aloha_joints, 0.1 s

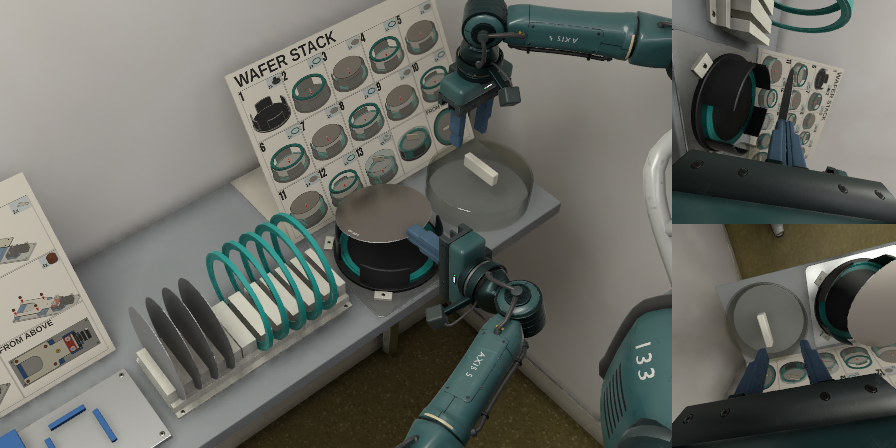R joints 100 51 -97 79 -84 91 -139, 535 -333 1041, 1 1 -100, 24 97 1, 44. L joints 46 1 -82 97 -32 -76 -15, 498 -134 998, 96 -24 -16, 14 -8 99, 0. Torso joints 429. Base. Camera 83 564 1920, 42 -52 -74, -79 -61 -2
[0.807, 0.016, -1.425, 1.685, -0.550, -1.328, -0.264, 0.00, 1.739, 0.885, -1.689, 1.374, -1.467, 1.594, -2.420, 0.40, 0.429, 0.000, 0.000, 0.000]

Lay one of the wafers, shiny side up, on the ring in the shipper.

[0.772, -0.009, -1.442, 1.627, -0.595, -1.297, -0.193, 0.00, 1.739, 0.885, -1.689, 1.374, -1.467, 1.593, -2.419, 0.40, 0.429, 0.000, 0.000, 0.000]
